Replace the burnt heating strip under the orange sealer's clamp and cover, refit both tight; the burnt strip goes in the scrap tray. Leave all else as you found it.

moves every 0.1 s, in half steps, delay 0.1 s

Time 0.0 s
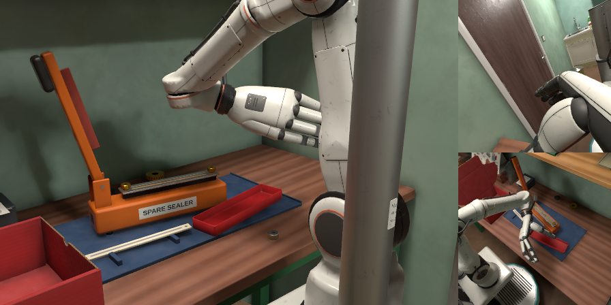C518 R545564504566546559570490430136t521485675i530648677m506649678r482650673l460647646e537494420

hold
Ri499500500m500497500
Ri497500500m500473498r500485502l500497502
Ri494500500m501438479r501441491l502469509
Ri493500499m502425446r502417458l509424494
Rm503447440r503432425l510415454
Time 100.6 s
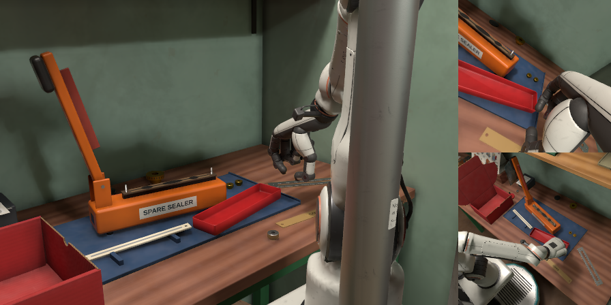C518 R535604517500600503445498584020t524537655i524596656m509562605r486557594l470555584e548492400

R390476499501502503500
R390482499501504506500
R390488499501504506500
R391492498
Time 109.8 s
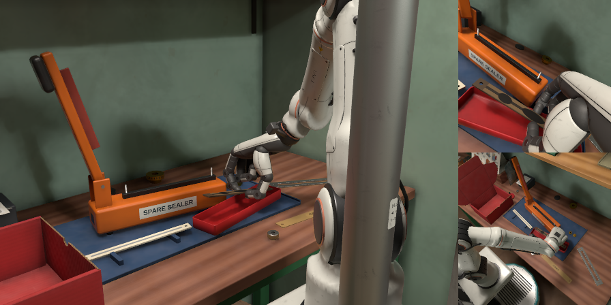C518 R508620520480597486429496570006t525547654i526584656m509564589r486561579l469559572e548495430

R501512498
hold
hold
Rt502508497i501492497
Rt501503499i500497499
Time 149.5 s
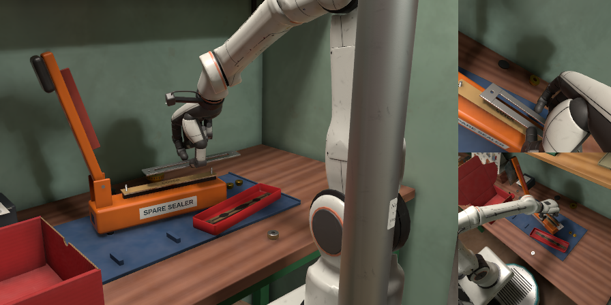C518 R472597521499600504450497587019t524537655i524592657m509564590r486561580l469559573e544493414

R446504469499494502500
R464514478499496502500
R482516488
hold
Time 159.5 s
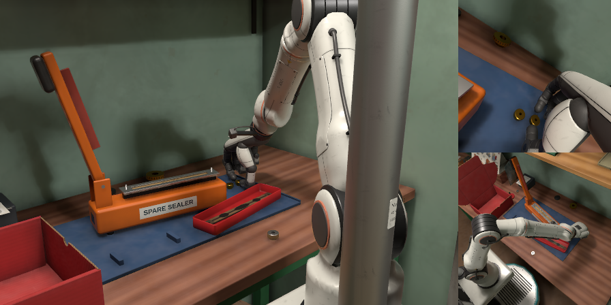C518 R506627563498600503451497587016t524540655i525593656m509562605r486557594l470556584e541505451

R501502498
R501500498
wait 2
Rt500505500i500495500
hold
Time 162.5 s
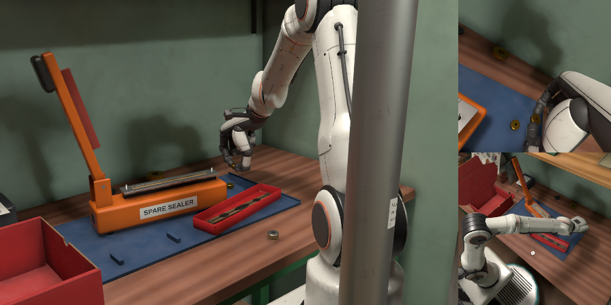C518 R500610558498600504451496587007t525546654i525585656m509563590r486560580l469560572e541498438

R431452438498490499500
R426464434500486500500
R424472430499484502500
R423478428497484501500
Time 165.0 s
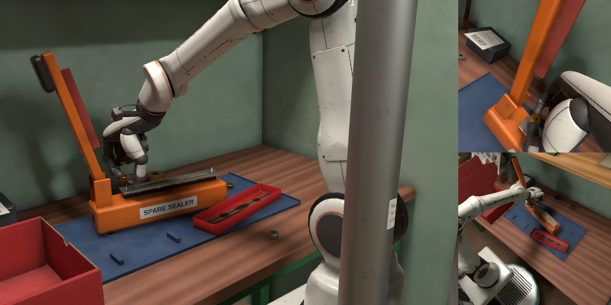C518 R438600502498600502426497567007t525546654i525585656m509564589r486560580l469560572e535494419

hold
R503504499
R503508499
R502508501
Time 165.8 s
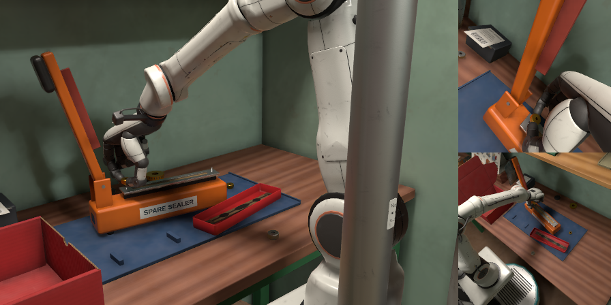C518 R438603502498600502426497567007t525546654i525585656m509564589r486561579l469560572e535494419

R501498498
R502498497
R502502497
R501506498
R503508499
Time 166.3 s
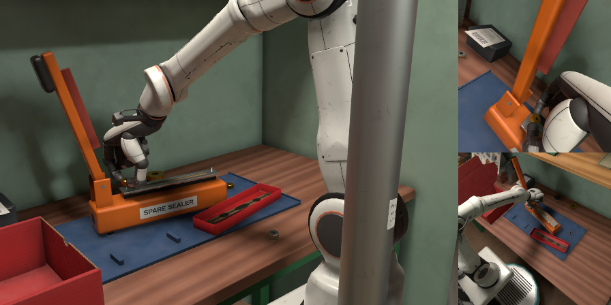C518 R438603502498600502426497567007t525546654i525585656m509564589r486561579l469560572e535494419

R503508499
R503508499
R503508499
R503498499
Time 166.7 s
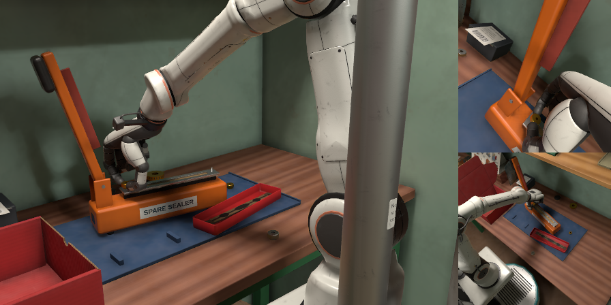C518 R438605502498600502426497567007t525546654i525585656m509564589r486561579l469560572e534494420

hold
hold
hold
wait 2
R501500498500512500500
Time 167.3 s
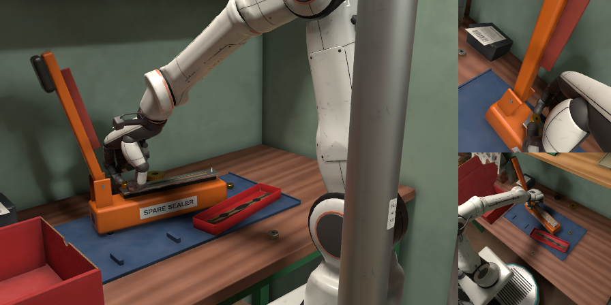C518 R438605502498600502426497567007t525546654i525585656m509564589r486561579l469560572e534494420

R501500498500524500500
R501500498500528500500
R503500499500530500500
R501500498500532500500
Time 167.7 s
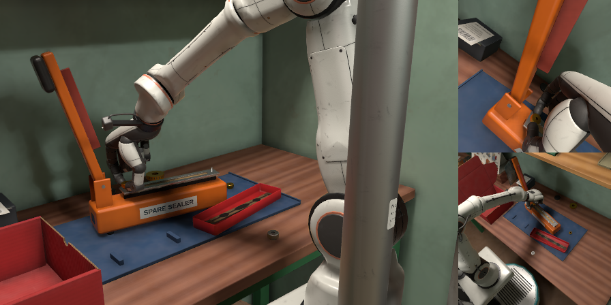C518 R438605502498600502438497578007t525546654i525585656m509564589r486561579l469560572e534494419

R501500498501532498500
R501500498503532499500
R501500498503532499500
R501500498501522498500
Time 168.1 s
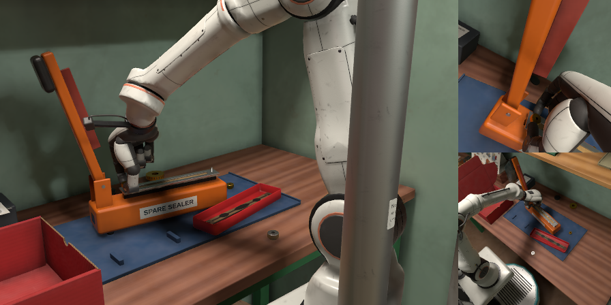C518 R438605502498600503459496591007t525546654i525585656m509564589r486561579l469560572e532494418

hold
R503500499500502500500
hold
hold
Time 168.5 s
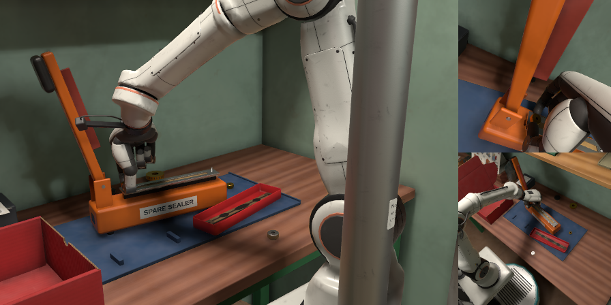C518 R439605502498600503466496594007t525546654i525585656m509564589r486561579l469560572e531495418

Rt500505498i501495499
Rt500502499i500498499
Rt500499500i500500499
Ri500501500
R501498498t500498500i500502500
Rt501498500i500502500
Rt500497500i499502500
Rt500499500
R502498501i500502500m500499505r500499502l501498503
Rm500497510r500499505l500498505
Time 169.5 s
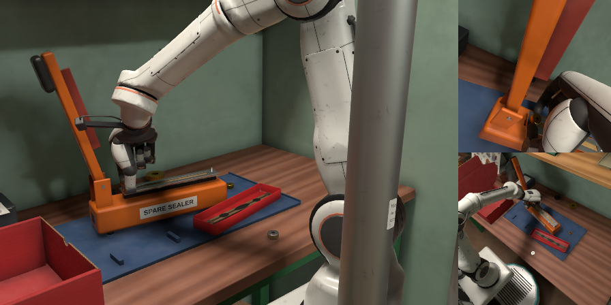C518 R438605502499600503466497594012t525542654i525588656m509564589r486561579l469560572e531495418

Rm500497511r500496507l501497508
Ri500501500m500500509r500498508l500499505
Rm500501506r500500506l500500504
R493498503m500500503r500500506l501500502
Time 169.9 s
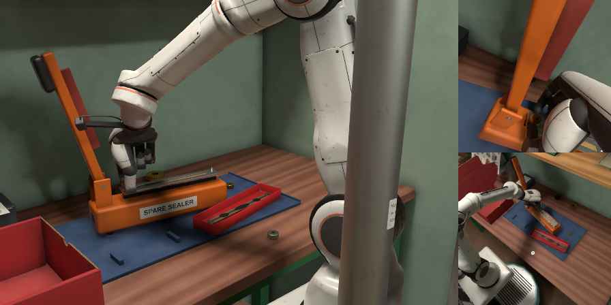C518 R438605502499600503466497594011t525543654i525590656m509561601r486557587l469557579e531495419

R478498507m500500503r500500503l501500502
R472498513r500500503l501500502
R475498517t500501500l500500502
R502498501t500502500r500500501l500499502
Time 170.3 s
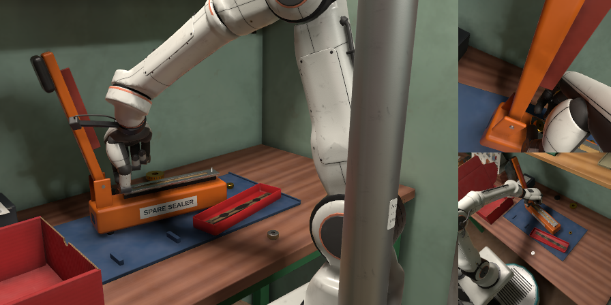C518 R434605503499600503466497594014t525541655i525591656m509562605r486557593l470557582e528496420

R534498477t500503500
R545498472t499502500l501499501
R535500483
R524500492t499500500
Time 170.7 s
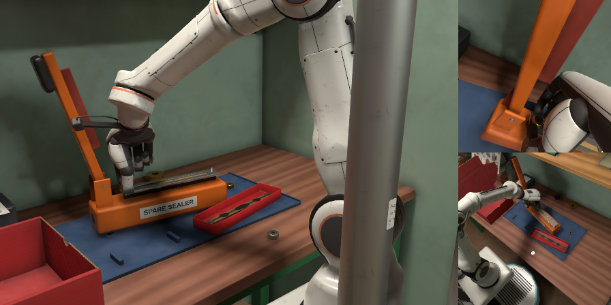C518 R438605501499600504466496594011t525544655i525591656m509562605r486557594l469556584e531495418

R525500495t500499500i500498500
R525500490i500496499
R524500485i500495499
R507500514
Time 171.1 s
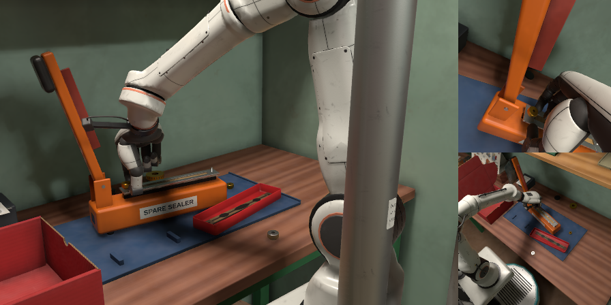C518 R443605500498600503466496594013t524543655i524594657m509562606r486557594l470555584e535494416

R486498558i501494498
R479498553i500498499
R487500508i500501500
R488498478
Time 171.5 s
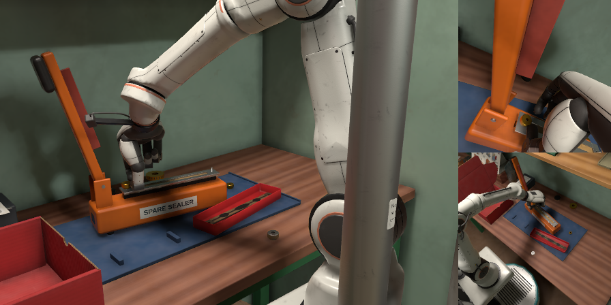C518 R442605507499600502466497594012t523542655i525589656m509562605r486557594l470555584e531495420

R480498475
R474498485t503502500
R470498495
R471498505t503504499
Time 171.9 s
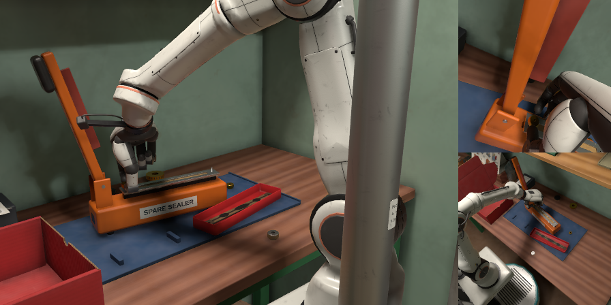C518 R437605503499600503466497594015t523539655i525590656m509562606r486557594l470555584e529495420

R475500512t502505499
R496500485t501505498
R521500442t500504499
R527496448t499500500
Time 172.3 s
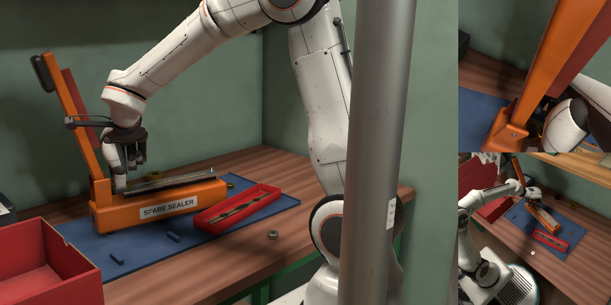C518 R434605501499600503466497594010t526544654i525590656m509562606r486557594l470555584e529495418

R520496492
R515500517t499498500
R523500520
R528500512t499499500
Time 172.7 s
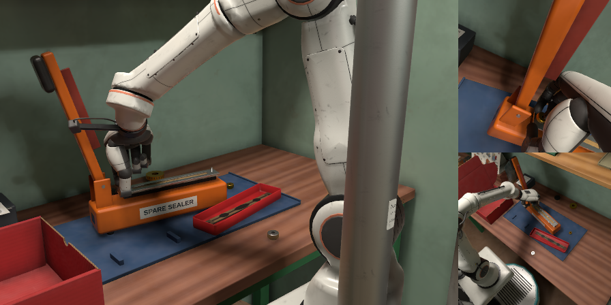C518 R437605498499600504465496594011t525544654i525591656m509562606r486557594l470555584e531495417

R531500504
R529500495i500496499
R528500490i500495499
R512498515i500494499
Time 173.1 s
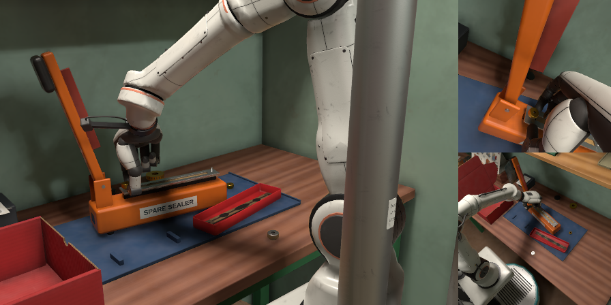C518 R443605500498600503466496594014t524543654i524594657m509562606r486557594l470555584e535494416

R490498556
R481500550i500498499
R488500507i500501500
R488496478
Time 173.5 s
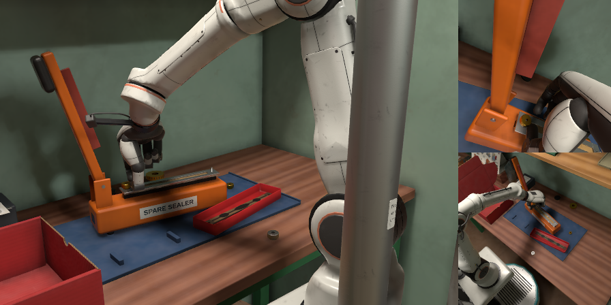C518 R442605507499600502466497594012t523542654i525589656m509562605r486557594l470555584e531495420

R480498475
R472498484t503502500
R470498495
R472498506t503504500
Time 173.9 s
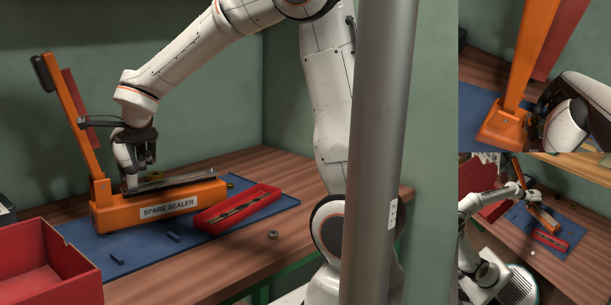C518 R438605503499600503466497594014t523540655i525590657m509562606r486557594l470555584e530495419

R477498513
R502500501t501504499
R534500477t500504499
R543498471t499502499
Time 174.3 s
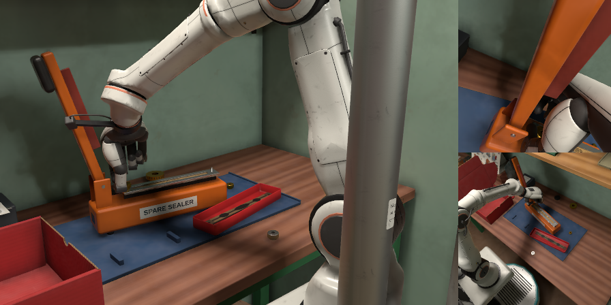C518 R434605503499600503466497594010t527544655i525590657m509562606r486557594l470555584e529495419

R530498484
R515500496t499498500
R511500498t499497501
R509498497
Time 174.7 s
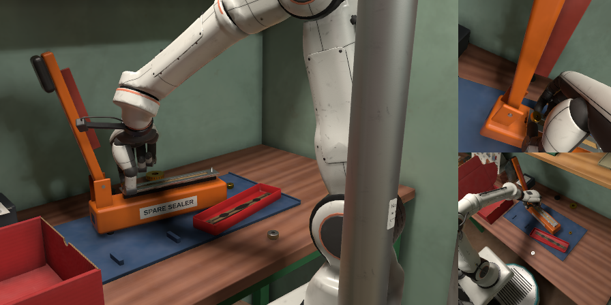C518 R439605500498600504466496594010t526545654i525592657m509562606r486557594l470555584e532494418

Rt499499500i500498499
Ri500497499
R504500498
hold
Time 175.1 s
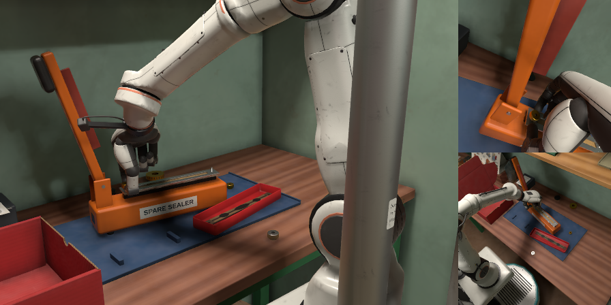C518 R440605500499600503466496594013t524543654i524593657m509562606r486557594l470555584e532494417

Ri501496498
R511500495i501495498
R521500494
R527500489
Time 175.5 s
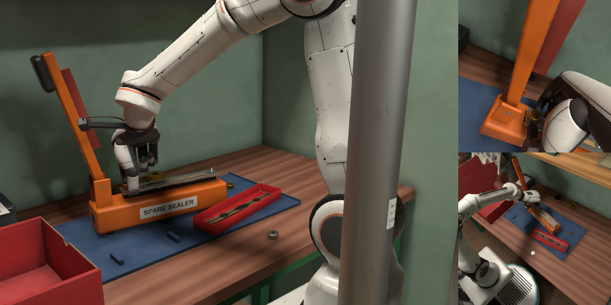C518 R441605500499600503466497594013t524543654i524593657m509562606r486557594l470555584e533494417

R524500485i500495498
R506498513i501494498
R483498558
R479498553
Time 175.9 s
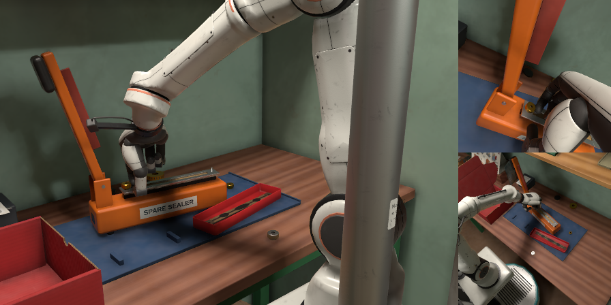C518 R444605501498600503466496594011t524543654i525589656m509562605r486557594l470555584e535494416

R487500508i499502501
R488496478i499503501
R480498475
R472498484t503502500i500502501
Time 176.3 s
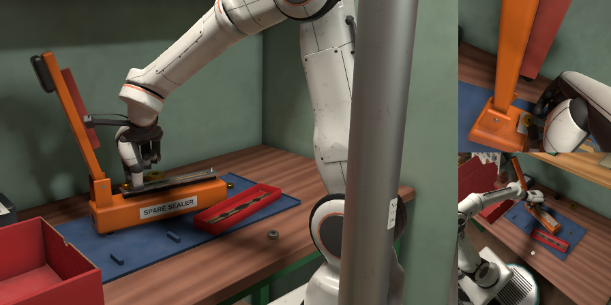C518 R440605505499600503466497594013t522541655i525589656m509562606r486557594l470555584e530495419

R470498495t504503500
R471498505
R475498512t503506499
R497500483t501505499
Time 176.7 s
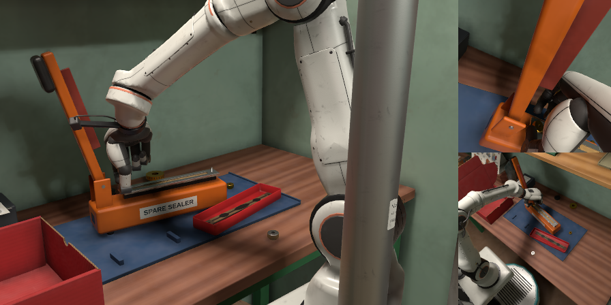C518 R434605504499600503466497594014t526541656i525591657m509562606r486557594l470555584e526496421

R521500442t500504499
R527498448t498500500
R519498489t498498500
R515500517
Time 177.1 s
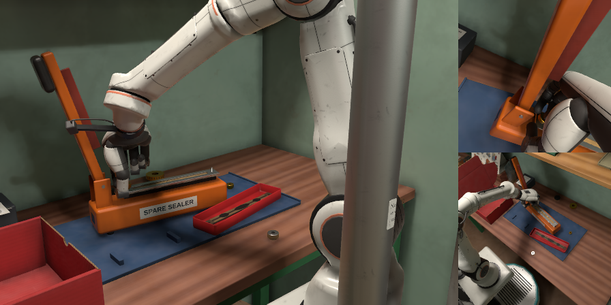C518 R436605496498600504466496594010t526545655i525591657m509562606r486557594l470555584e531495417

R523500520
R530498513i499499499
R531498504
R529500495i500495499
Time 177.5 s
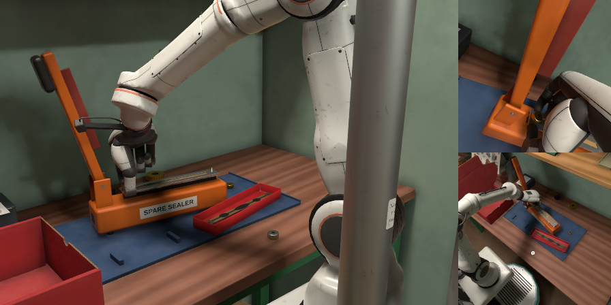C518 R439605500499600503465496594013t525543655i524594657m509562606r486557594l470555584e532494417

R527500489i501494498
R511498517
R489498557i501493498
R481498550i500498500
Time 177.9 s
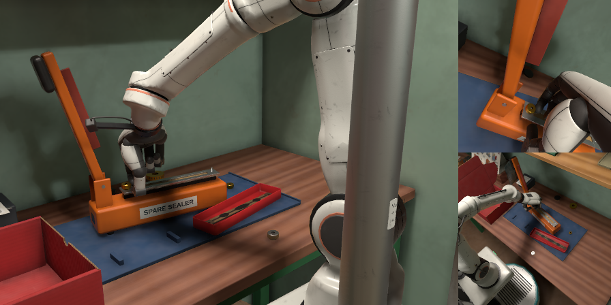C518 R444605501498600503466496594012t525543655i525590656m509562605r486557594l470555584e534494416

R489500509i500501501
R490496479
R480498475i500502500
R472500484
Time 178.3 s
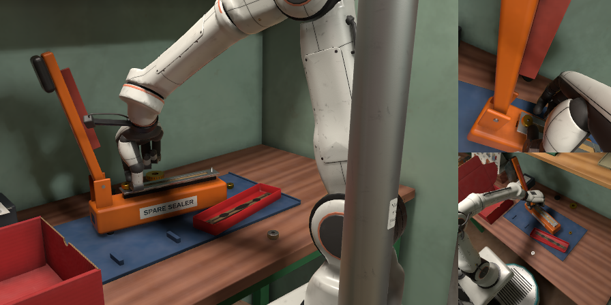C518 R440605505499600503466497594013t522541655i525589657m509562606r486557594l470555584e531495419

R470500495t503503499
R471498505t503505499
R475498512
R500498500t502506499
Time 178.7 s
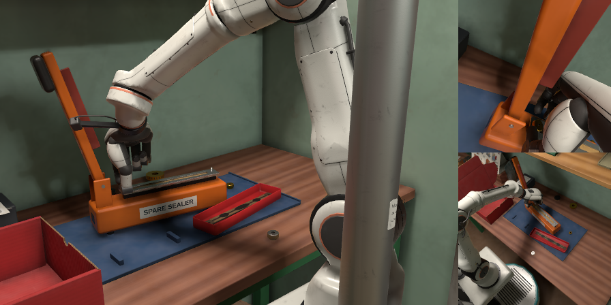C518 R434605504499600503466497594015t525540655i525591656m509562606r486557594l470555584e526496421

R534498477t501506498
R544498474
R535500483t498501499
R524498492t498498501
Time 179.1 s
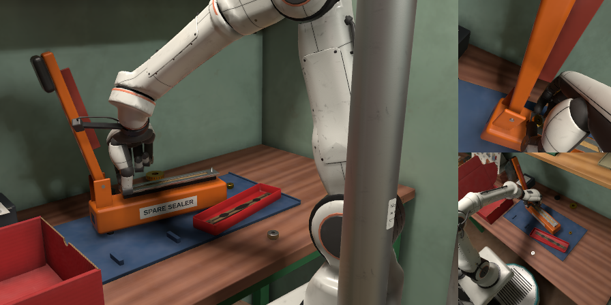C518 R438605501499600504466496594009t527546654i525591656m509562606r486557594l470555584e531495418

R526500493t498497501
R528502490t499497501i500497499
R528500487i500495499
R513500516
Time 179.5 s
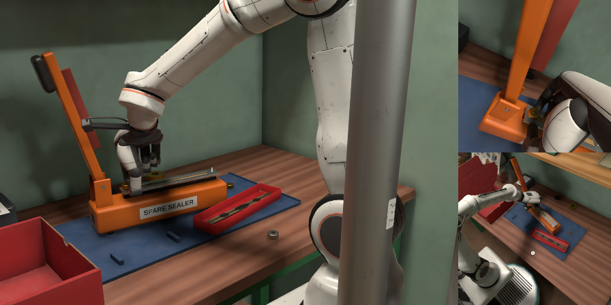C518 R442605500498600504465496594013t525544654i525594657m509562606r486557594l470555584e534494416

R489500560i500494499
R479498553i500497499
R487498508i500501500
R488498478
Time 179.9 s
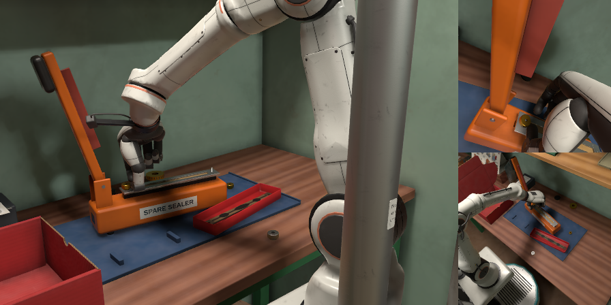C518 R442605507499600502465497594012t524542655i525589656m509562605r486557594l470555584e531495420

R480498475
R473498482t503501500
R468498491t505501500
R466498501t507503499
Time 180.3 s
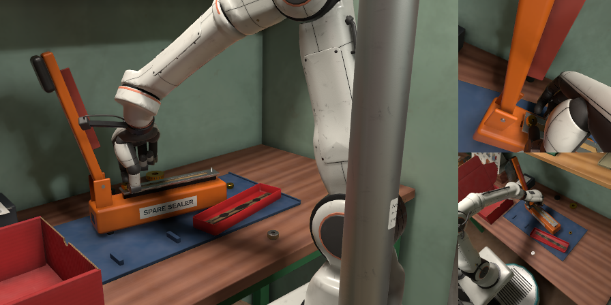C518 R439605504499600503466497594014t519541655i525590657m509562606r486557594l470555584e530495420

R468498508t509504499
R493498496t509505499
R527500474t510506499
R534500470
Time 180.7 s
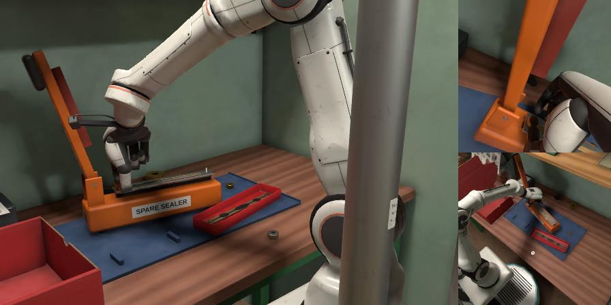C518 R435605504499600503465497594014t522541654i525590657m509562606r486557594l470555584e527496421

R525498480t502502500
R515500491t496499501
R512500496
Rt496498500i500497499
